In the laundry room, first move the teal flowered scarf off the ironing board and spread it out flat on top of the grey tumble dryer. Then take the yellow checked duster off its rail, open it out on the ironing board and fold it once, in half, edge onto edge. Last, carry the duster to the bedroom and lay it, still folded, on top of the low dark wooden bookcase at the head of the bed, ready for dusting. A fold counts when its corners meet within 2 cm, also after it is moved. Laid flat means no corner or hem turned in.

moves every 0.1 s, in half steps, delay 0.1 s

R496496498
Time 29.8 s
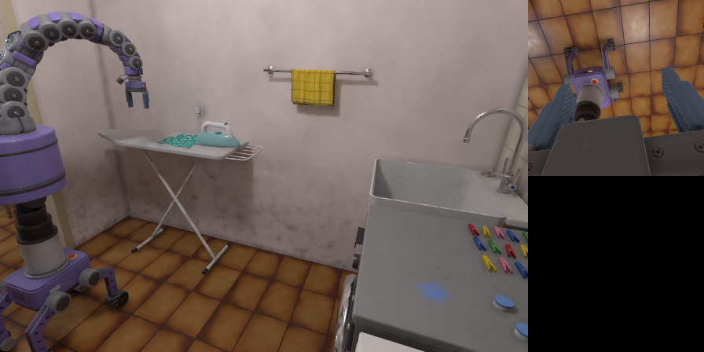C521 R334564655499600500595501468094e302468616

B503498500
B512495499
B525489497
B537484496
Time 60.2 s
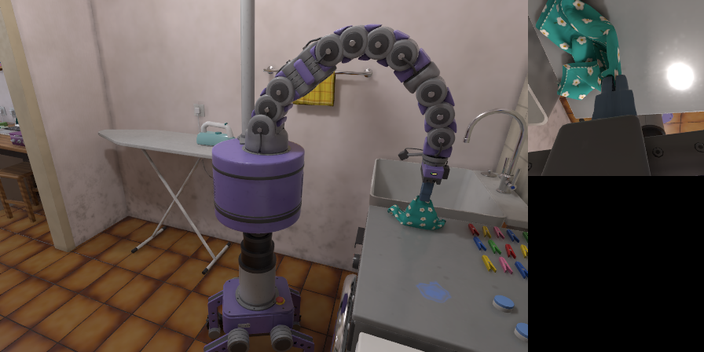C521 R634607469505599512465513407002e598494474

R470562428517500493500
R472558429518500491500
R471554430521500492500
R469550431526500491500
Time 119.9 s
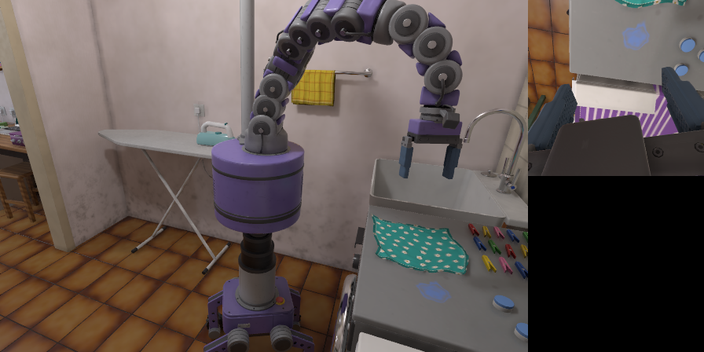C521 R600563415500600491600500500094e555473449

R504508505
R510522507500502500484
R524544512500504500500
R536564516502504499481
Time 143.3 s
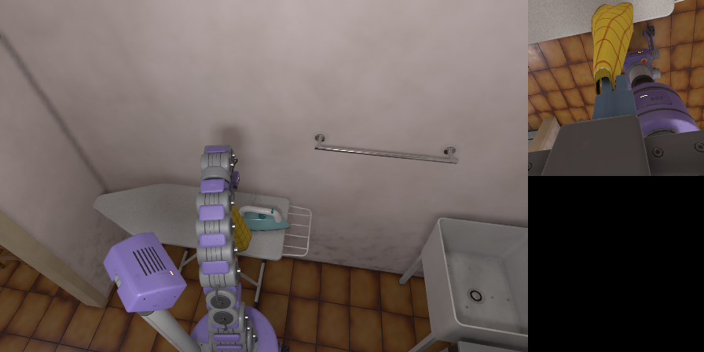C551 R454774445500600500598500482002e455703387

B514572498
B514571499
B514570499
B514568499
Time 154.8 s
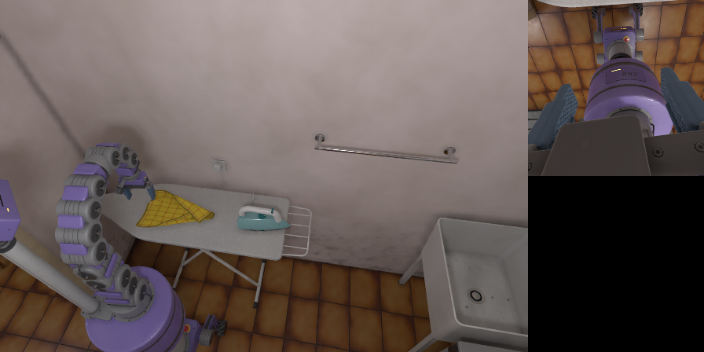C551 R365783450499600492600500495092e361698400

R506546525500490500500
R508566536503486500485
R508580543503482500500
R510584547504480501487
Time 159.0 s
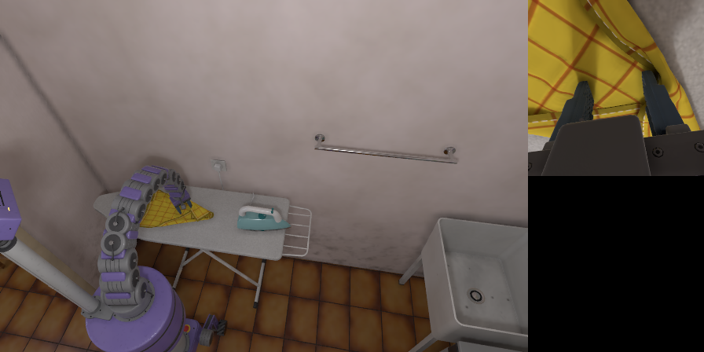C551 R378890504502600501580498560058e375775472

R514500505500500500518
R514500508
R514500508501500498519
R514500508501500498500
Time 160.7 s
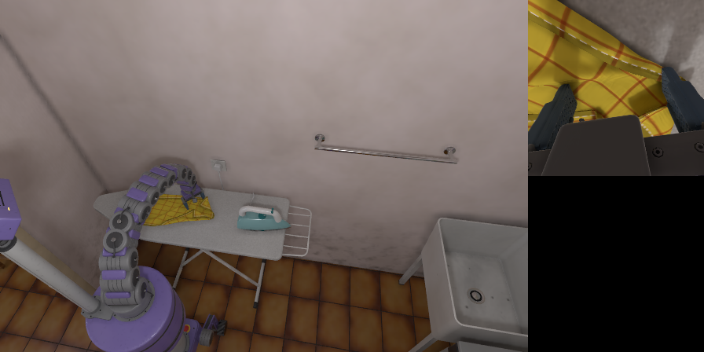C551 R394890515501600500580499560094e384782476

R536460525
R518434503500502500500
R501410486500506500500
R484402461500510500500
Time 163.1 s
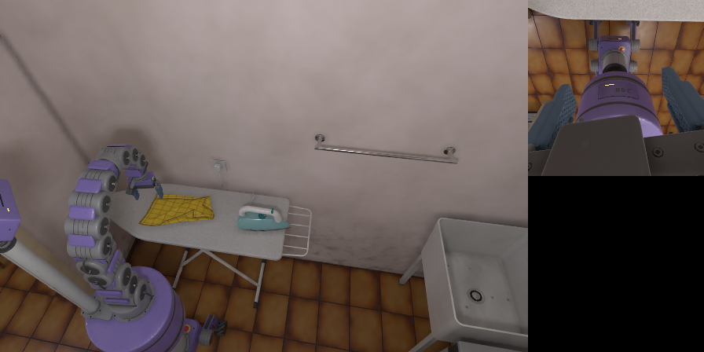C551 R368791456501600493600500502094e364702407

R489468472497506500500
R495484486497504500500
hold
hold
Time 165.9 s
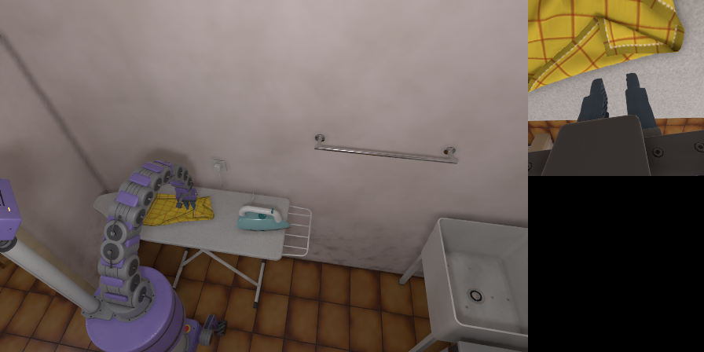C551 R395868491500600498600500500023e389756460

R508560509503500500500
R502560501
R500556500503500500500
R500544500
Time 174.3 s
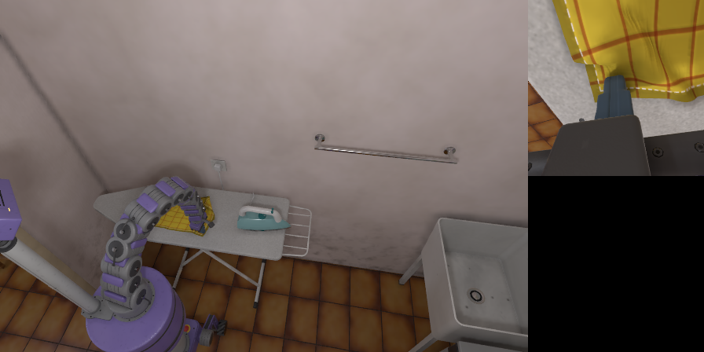C551 R407890467500600500529500596000e408769448

R516498489498480499500
R508498493498486499500
R502500497
hold
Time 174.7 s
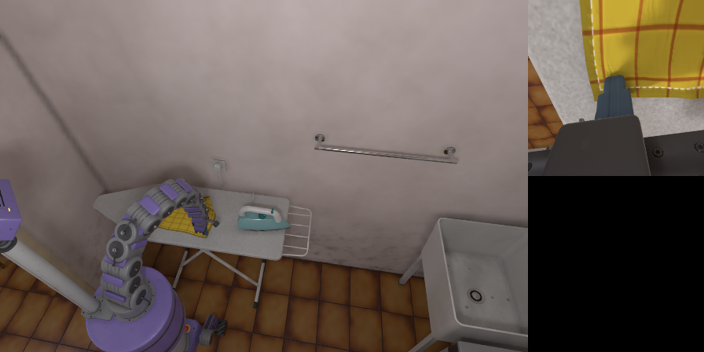C551 R411890465500600499513501599000e412769446

hold
R500484497
R500468500
R495448506502504501500
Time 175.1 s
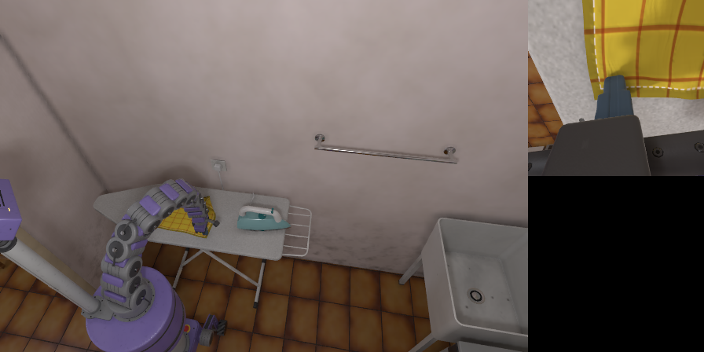C551 R411889465500600499512501599000e412768445

R488436519502510501500
R479452534500520500500
R470482550500532500500
R465500564500538500500
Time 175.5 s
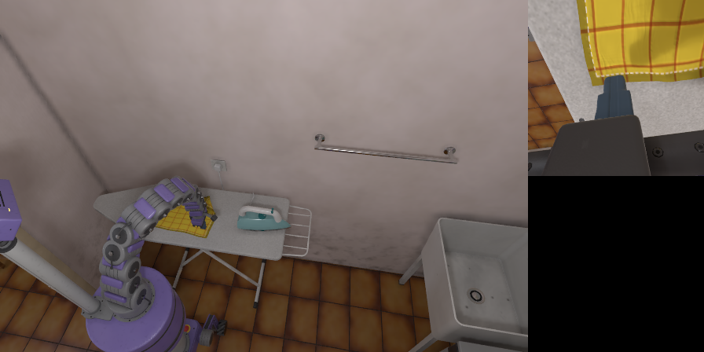C551 R409878469500600500520500598000e409760443

R464502565500538500500
R462502564502538501500
R464500568503538500500
R464502565501538498500
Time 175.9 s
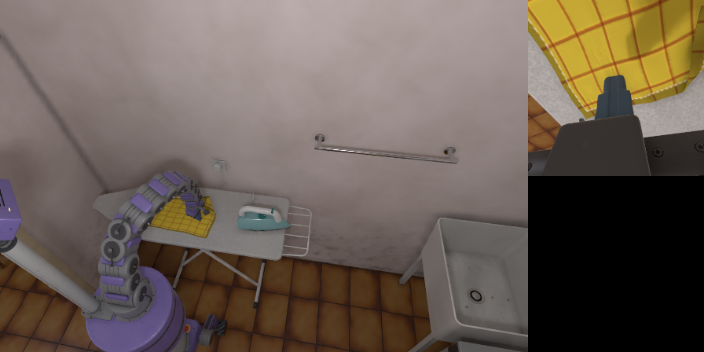C551 R402879483500600500547501588000e400763453

R462504564501536498500
R464504565503536500500
R468504563502536501500
R476512549502530501500
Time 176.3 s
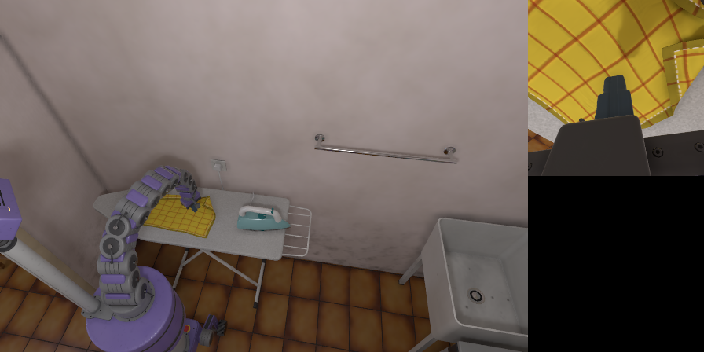C551 R394880498500600500569500572000e390767463

R487524538503522500500
R505536524
R525542516
R557528520500502500500
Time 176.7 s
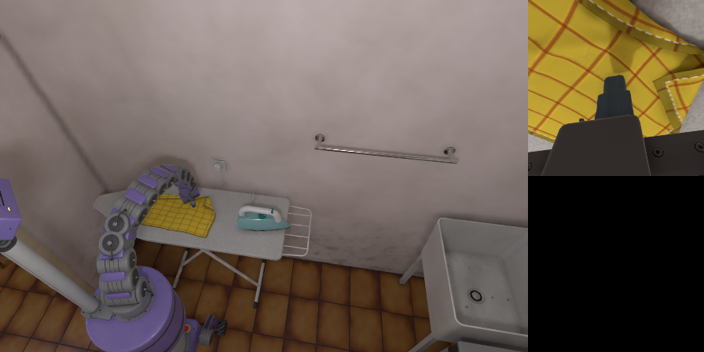C551 R391886507500600500580500560000e384775470

R584506528
R602496531
R604496531
R604498531
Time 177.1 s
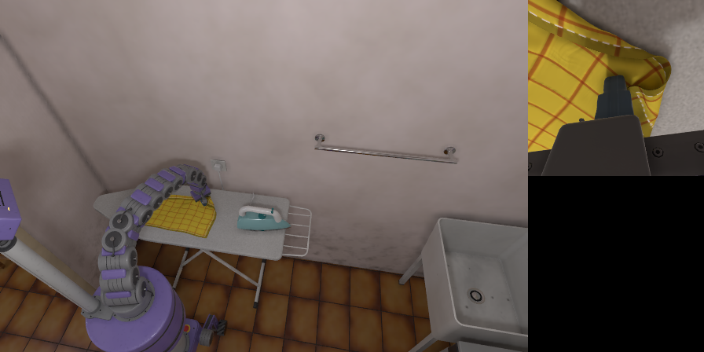C551 R407889513500600500581501559000e391784473

R601496528
R589480524
R572460521
R513456510e515480504
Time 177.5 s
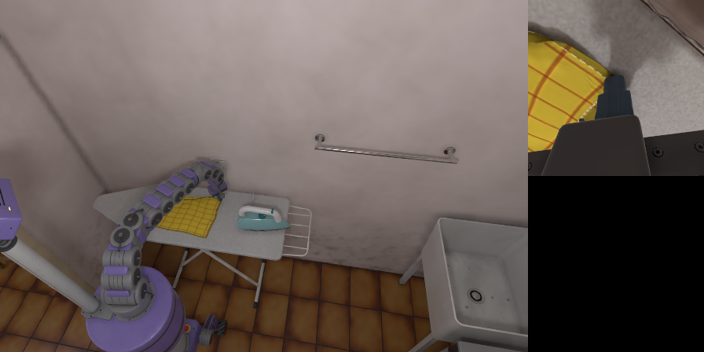C551 R429888519500600499581501559000e401795476

R448464496
R406474489
R391488486
R390496487
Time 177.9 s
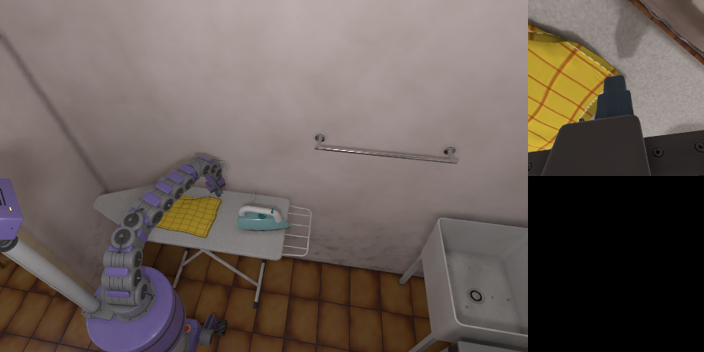C551 R422881520500600500581500559000e398785476

R390496487
R391496486
R391496486
R388498486
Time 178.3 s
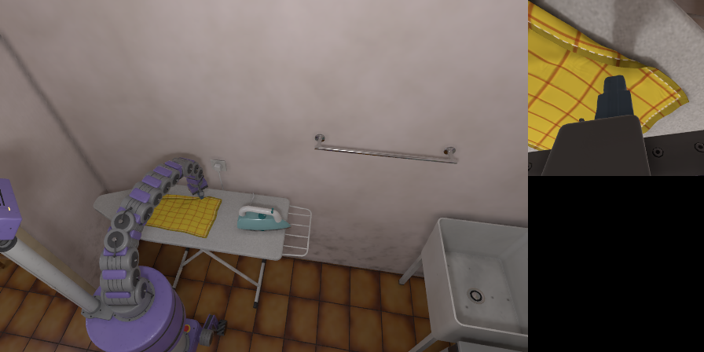C551 R398881517500600500581500559000e386776475

R390498487
R389498484
R391494488502500501500
R390496487
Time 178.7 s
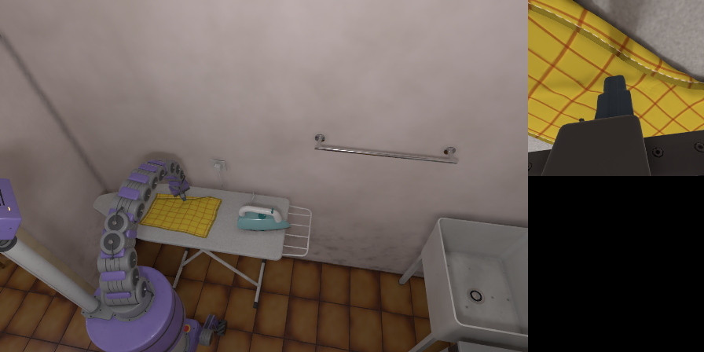C551 R371881514501600500581499559000e366771475

R391498486
R392498487
R400500487
R422516494
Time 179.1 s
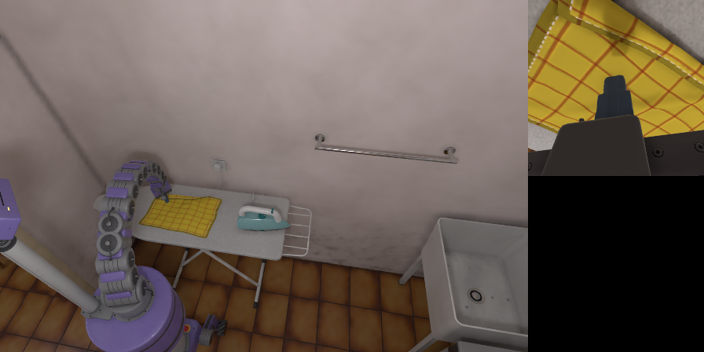C551 R350881512501600500581499559000e353770474

R452534504
R480538523
R498528543
R508514563
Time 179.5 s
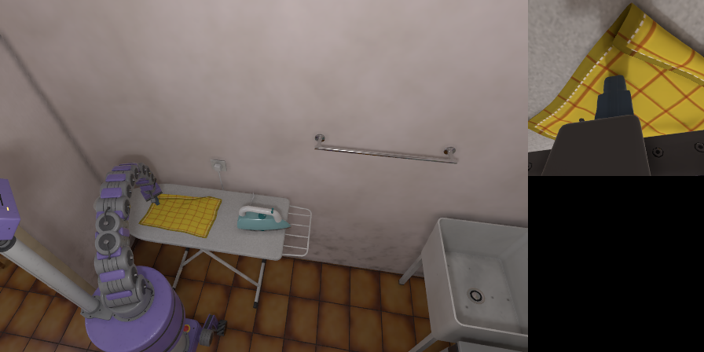C551 R338887514501600500581500559000e343776477

R511504576
R510496577
R508498563e512554531
R508498553
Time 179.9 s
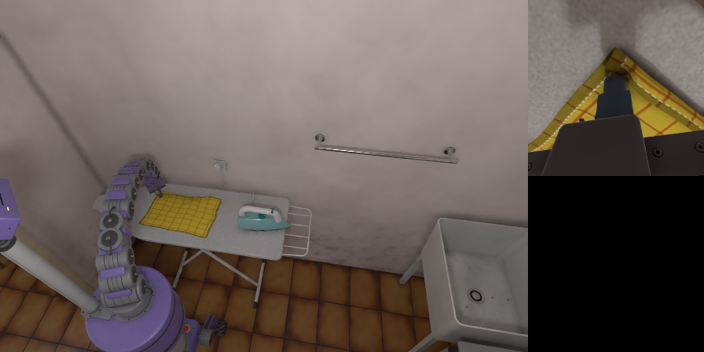C551 R339889529500600500581500559000e343787483

R508498546
R506488545
R504458531
R504430511500500500510
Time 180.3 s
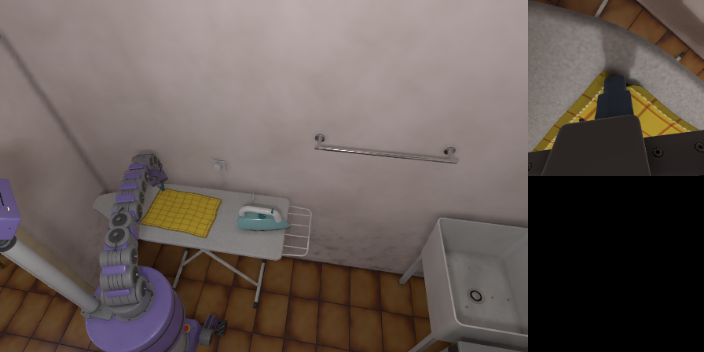C551 R340889541500600500581500559000e345797488

R508420483500504500508e491436488
R510428460500508500500e484418475
R508426446500510500508e486412465
R511424436498512499500e500408460
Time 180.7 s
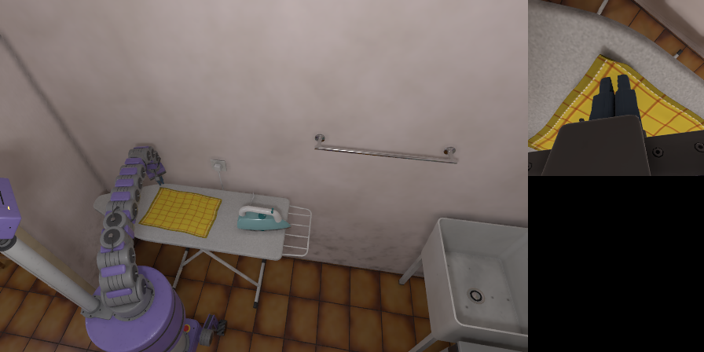C551 R342874539500600500582500557006e344783485

R512422427496514499511e515404456
R516418422496514499500e522404454
R517414423497516498508e521408448
R516414422496516499500
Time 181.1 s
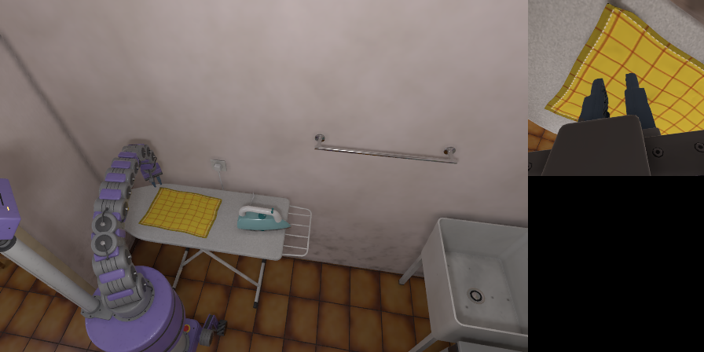C551 R344858524500600499587500549022e347761475

R516416422496516499508
R518416423497516500500
R518416423497516500508
R517416420496516499500
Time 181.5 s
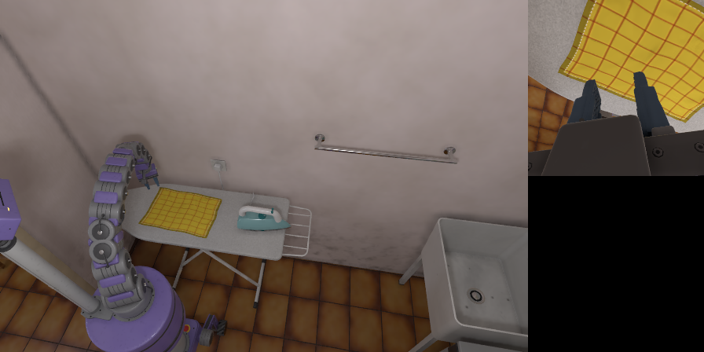C551 R346840508500600498592500538038e353741461

R516416422496516499508
R516416422496514499500
R516416422496514499507
R516416422496516499500
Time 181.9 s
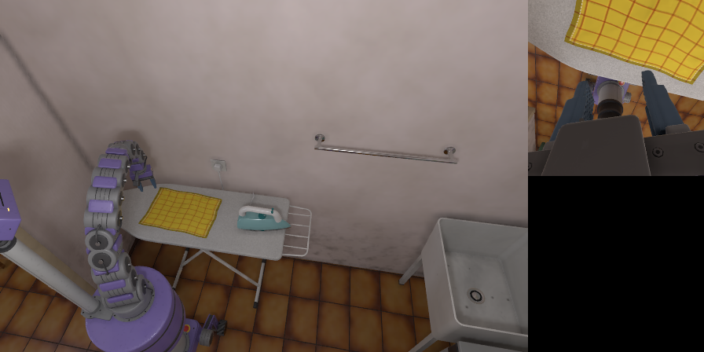C551 R349823492500600497596501527054e358725445

R515416424496516499508
R515416424496516499500
R514416421496516499508
R517416420496516499500
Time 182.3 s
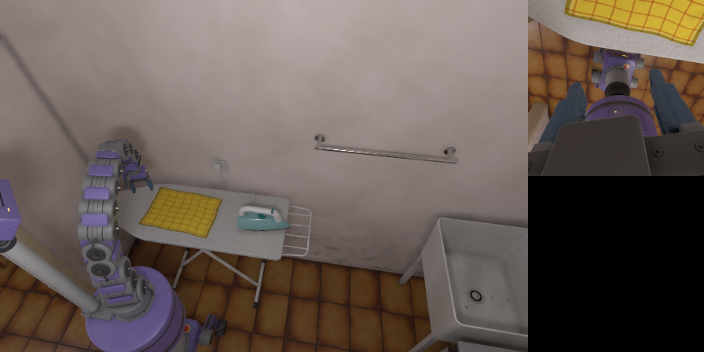C551 R352805476500600495599501516069e361712428

R517416420496516499508
R514416421496516499500
R515418424497514500507e516462425
R516422429497514500500e516466429
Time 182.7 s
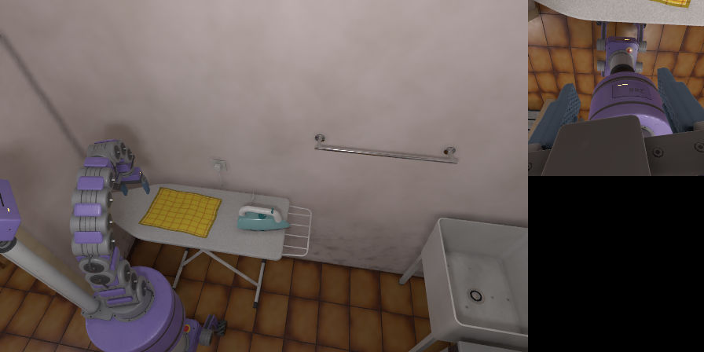C551 R355788460500600494600500505085e363702409

R514434438496512499500e509474442
R510454457496510499500
R506472475
R504488488
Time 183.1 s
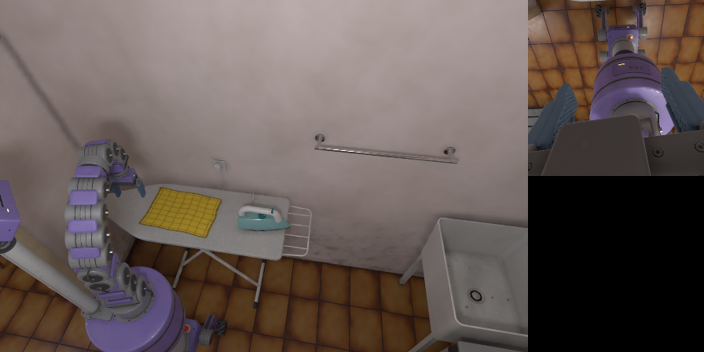C551 R357774447499600492600500496092e366696395

hold
R500498497
hold
R504500498
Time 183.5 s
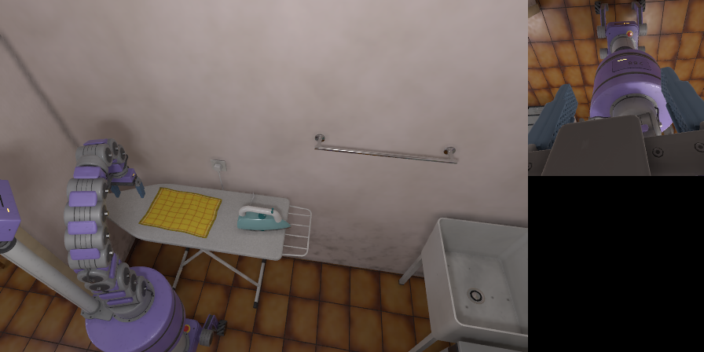C551 R357773446499600491600500495092e365696395

R509510502
R517524510501502498495
R532546521503504500500
R542562527503504500489
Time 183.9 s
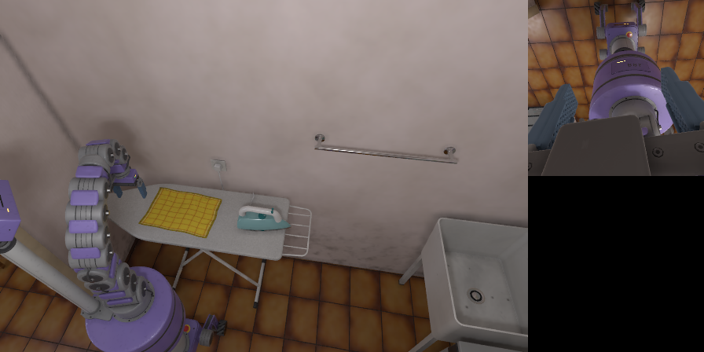C551 R359776448500600492600500495092e366697397

R550572533503504500500
R554578535503506500494
R555582536503506500500
R554580535504504498494
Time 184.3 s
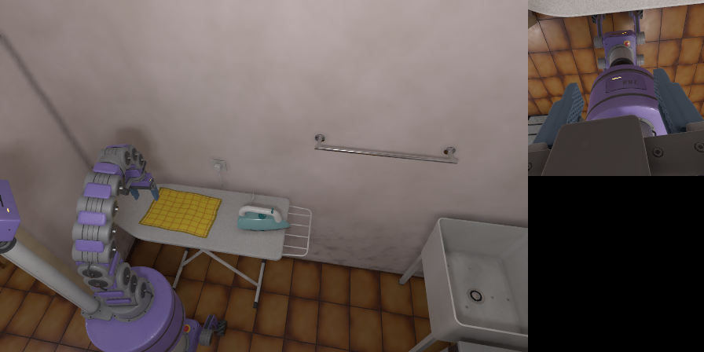C551 R369792455499600493600500491075e372703406

R554578538506504499500
R555580536506506499493
R557582538504506498500
R554578538504504498495
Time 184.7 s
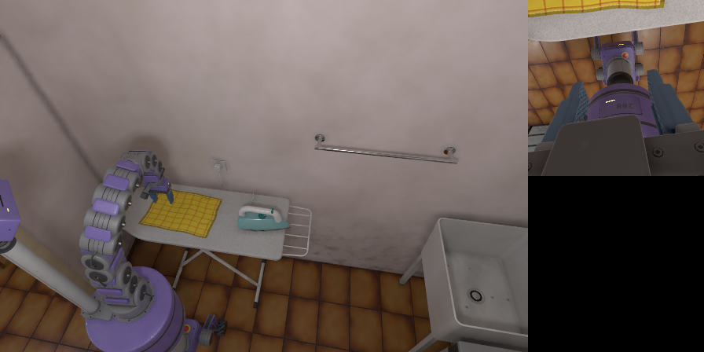C551 R380810463499600494599500487062e380713418

R552580537504504498500
R554580538504506498493
R554582535504506498500
R554580538506504499494
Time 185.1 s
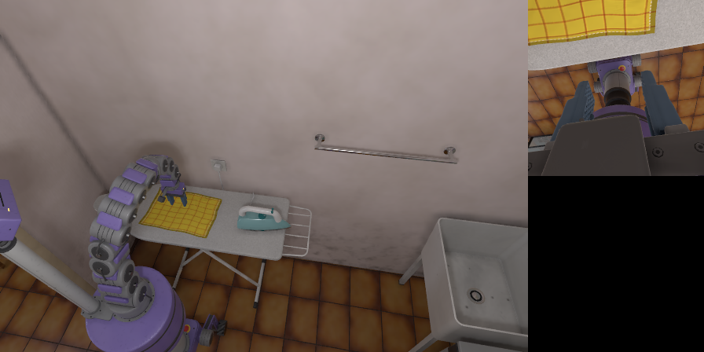C551 R392828471499600495599500484050e388724430

R554580538504504498500
R556578539504506498494
R554580538504506498500
R552582537504504498494
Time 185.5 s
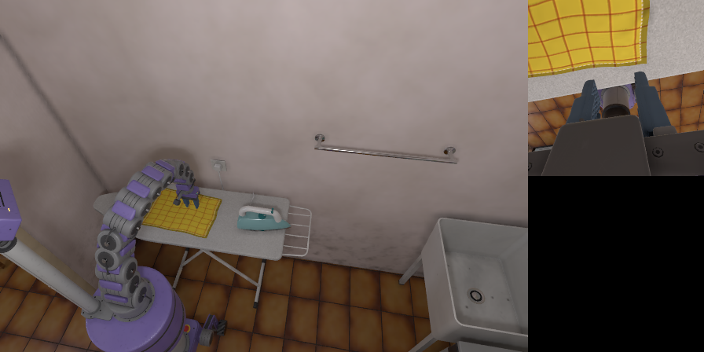C551 R403846480500600497598500480037e396738442

R551580538506504499500
R546578535506504499497
R538572526504504498500
R526568519
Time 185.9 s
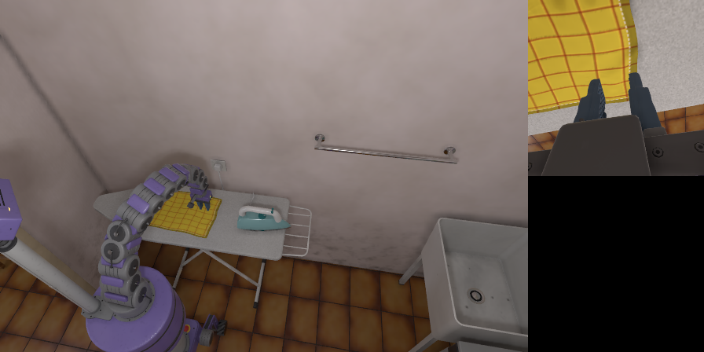C551 R414864488499600499597501477028e404754451

R514562511
R505560504
R502556501
R500552500
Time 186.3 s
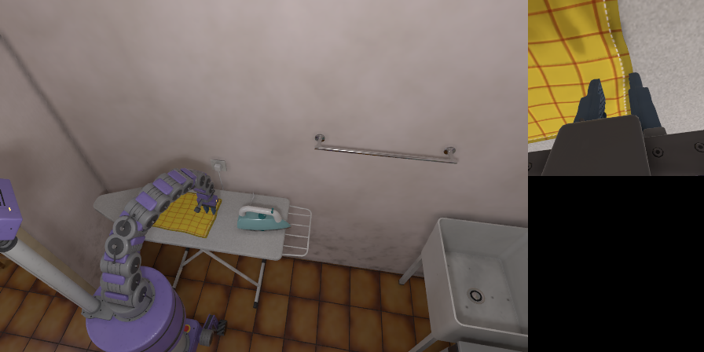C551 R418878491500600499597500476028e407766457

R498540499
R498524499
hold
R500500500
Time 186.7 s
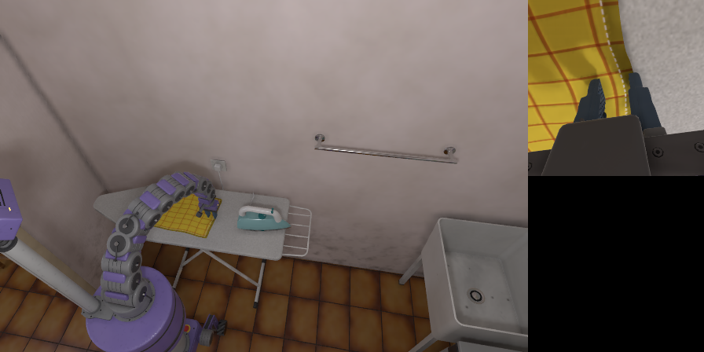C551 R418888491500600500597500476028e407774460

hold
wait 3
R497496498
hold
hold
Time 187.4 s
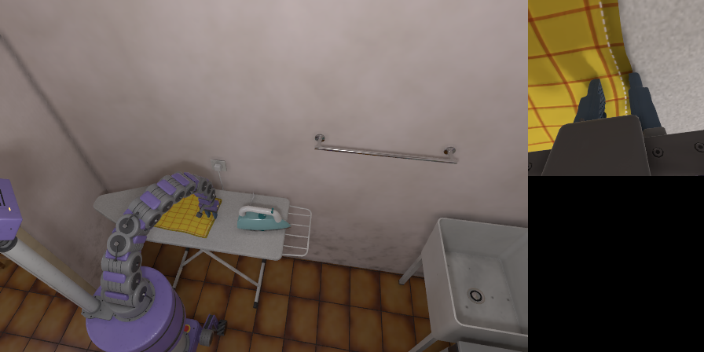C551 R418888491500600500597500476028e407774460

R498498499
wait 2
R498498499
R498500499
R498502499
R500504497
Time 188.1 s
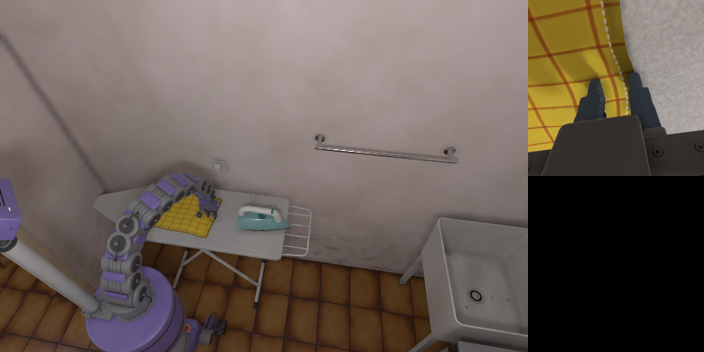C551 R418889491500600500597500476028e407775460

R500504497
R498502499
R498502499
R498502499500502500494
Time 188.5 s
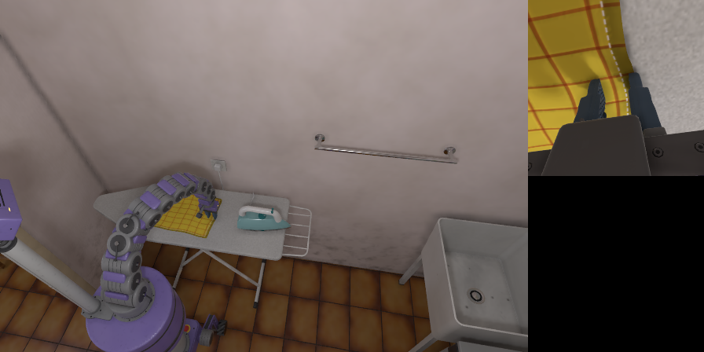C551 R418890491500600500597500476028e407775460

hold
R500504497
hold
R500502497500498500494
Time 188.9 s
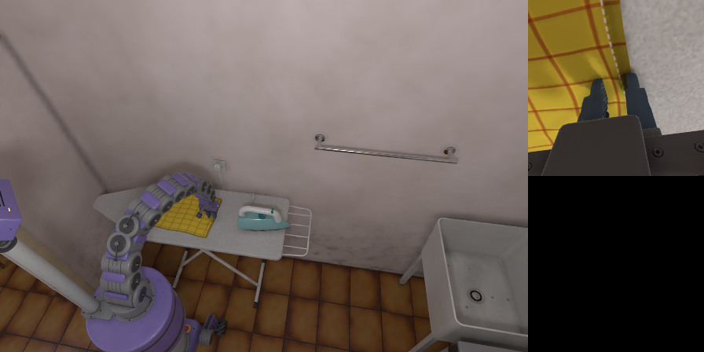C551 R418890491500600500597500475023e407776460

hold
R498502499500500500493
R498504499
R497504498500500500497
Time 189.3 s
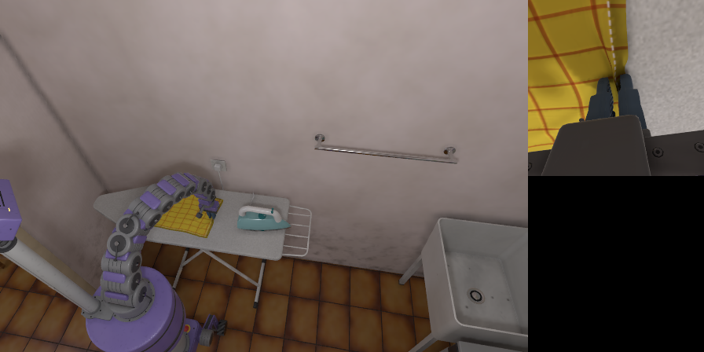C551 R418890491500600500597500475011e407776460

hold
R498502499
hold
R497502498502500501495
R497504498
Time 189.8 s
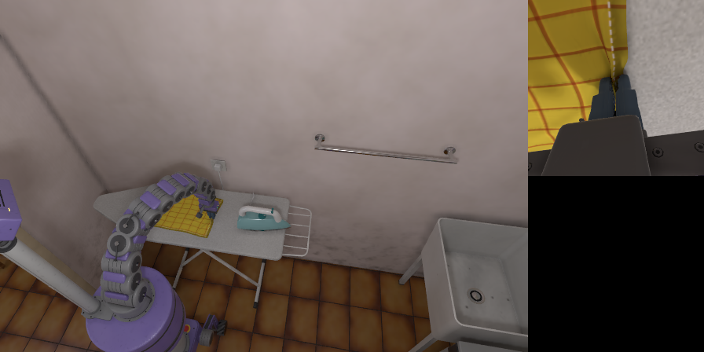C551 R418890491500600500597500475007e407776460

R497504498500500500500
hold
R497502498
hold
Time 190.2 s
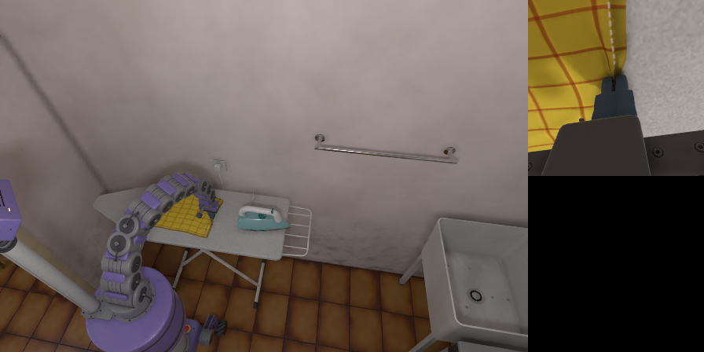C551 R418890491500600500597500475002e407776460

hold
R497504498
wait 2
R493490500
R484480501
R469460504
R457444508
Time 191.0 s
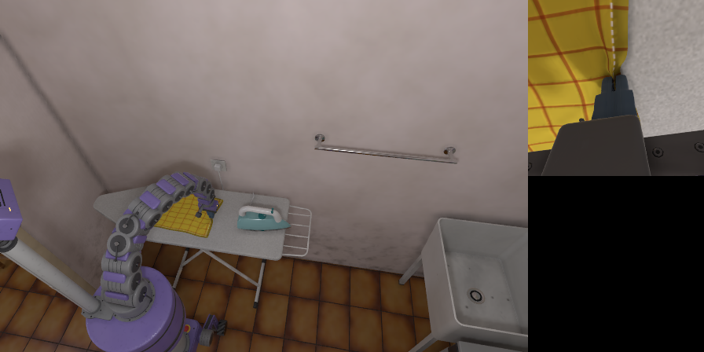C551 R417888491500600500597500475002e406774460

R444438511500500497500
R435446514498500496500
R428452516498500493500
R427458518497500490500
